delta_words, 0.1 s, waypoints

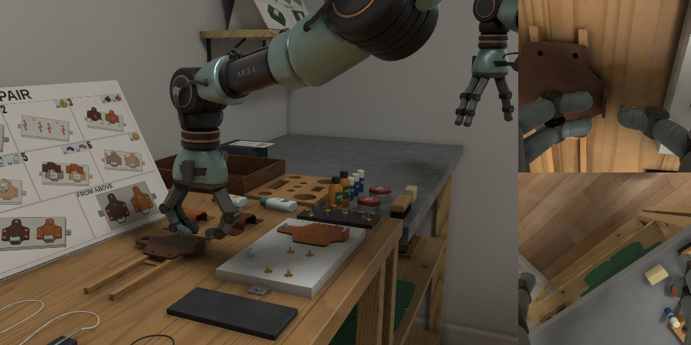R 502 147 1191, 0 100 0, -87 0 -49, 126, tips 0 -75 146, 12 74 147, -12 74 147. L -95 293 819, -3 100 1, 90 3 -43, 20, tips 0 19 129, 12 -18 130, -12 -18 130. Base. Camera 326, 0 22 97, 100 0 0

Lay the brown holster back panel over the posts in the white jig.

R right 1 tipaway 0 L down 17 tipaway 0 close 1t500500500i500500500m500500500 B500500500
